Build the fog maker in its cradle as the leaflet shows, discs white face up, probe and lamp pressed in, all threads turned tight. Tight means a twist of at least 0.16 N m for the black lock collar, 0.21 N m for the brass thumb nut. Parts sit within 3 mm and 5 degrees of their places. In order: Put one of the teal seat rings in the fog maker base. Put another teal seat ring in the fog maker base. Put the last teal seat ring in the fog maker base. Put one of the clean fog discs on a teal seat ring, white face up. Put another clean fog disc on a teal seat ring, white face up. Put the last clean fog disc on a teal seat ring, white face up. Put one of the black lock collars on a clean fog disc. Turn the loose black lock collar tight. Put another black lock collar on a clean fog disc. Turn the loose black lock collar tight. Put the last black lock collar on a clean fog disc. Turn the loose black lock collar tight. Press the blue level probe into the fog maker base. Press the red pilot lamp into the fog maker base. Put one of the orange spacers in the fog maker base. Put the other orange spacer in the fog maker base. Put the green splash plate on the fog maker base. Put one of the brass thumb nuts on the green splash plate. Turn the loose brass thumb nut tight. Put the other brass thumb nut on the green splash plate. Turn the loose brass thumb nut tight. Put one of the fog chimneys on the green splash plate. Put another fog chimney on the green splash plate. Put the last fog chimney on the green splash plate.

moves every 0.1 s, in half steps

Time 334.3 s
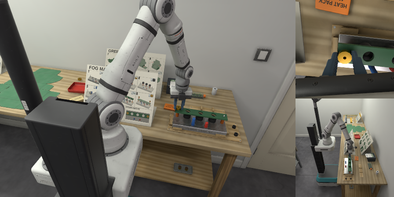C535 R548660460500600501599500490029e508525424

R500500500500614500500
R500500500498614501500
R500500500498614501500
R500500500500614500500
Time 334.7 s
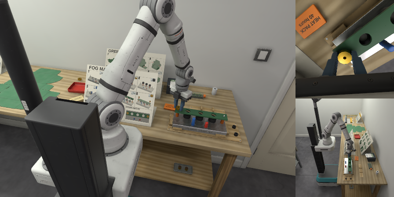C535 R548660460500600500563500422029e509525424

R500500500499614498500
R500500500500614500500
R500500500500614500500
R500500500500614500500
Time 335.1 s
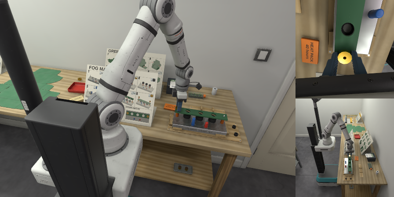C535 R548660460500600501499501400029e509525424

R500500500500612500500
R500500500500612500500
R500500500500614500500
R500500500500614500500
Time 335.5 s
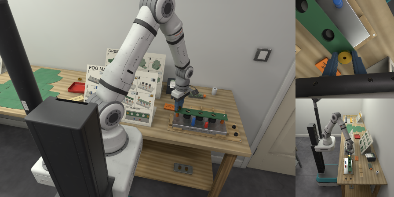C535 R548660460500600501429501430029e509525424

R500500500500614500500
R500500500500614500500
R500500500500614500500
R500500500500610500500
